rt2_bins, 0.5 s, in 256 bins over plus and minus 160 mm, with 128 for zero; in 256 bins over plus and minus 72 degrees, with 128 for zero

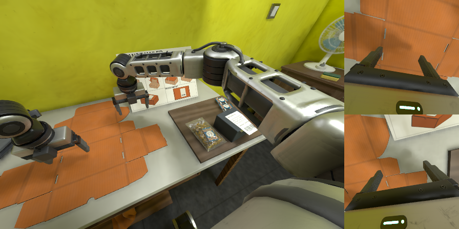R 574 -64 94, 21 0 -98, -3 -100 0, 110. L 461 189 67, 21 -1 -98, -3 -100 0, 98. Base. Head -26 42. Camera 115 -36 440, 67 -32 -67, -43 -90 0

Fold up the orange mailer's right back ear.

0 128 126 79 128 128 129 105 134 126 87 128 128 128 28 128 128 128 128 128
